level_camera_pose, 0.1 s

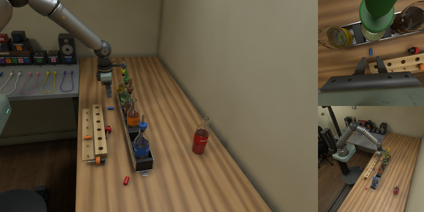R -199 556 969, 10 100 2, 16 0 -99, 31. Base. Camera 655, 5 53 85, 100 -9 0
R450639492510600502516500401031 B500500500

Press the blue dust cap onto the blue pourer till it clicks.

R450644493501600500511500401031
